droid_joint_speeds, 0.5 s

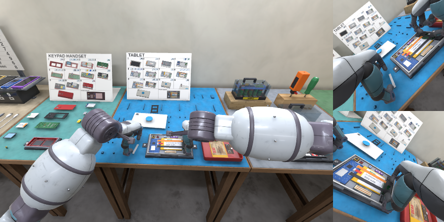R joints 106 43 -93 118 37 -78 84, 698 -74 21, 2 0 -100, 100 -2 2, 26, tips 24 27 133, 25 91 135, 9 54 85. L joints 54 33 -25 121 30 -86 23, 685 164 20, 2 0 -100, -96 27 -2, 34, tips 23 -20 138, 23 -96 140, 9 -54 92. Torso joints 393. Base. Camera 237 3 556, 80 3 -60, 4 -100 0

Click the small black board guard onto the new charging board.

[0.00, 0.00, 0.00, 0.00, 0.00, 0.00, 0.00, 0.78, 0.000, -0.011, 0.002, -0.001, 0.011, 0.002, 0.000, 0.000, 0.000, 0.00, 0.00, 0.00, 0.00, 0.00, 0.00, 0.00, 0.71, 0.000, 0.000, 0.000, 0.000, 0.000, 0.000, 0.000, 0.000, 0.000, 0.000, 0.000, 0.000, 0.000]
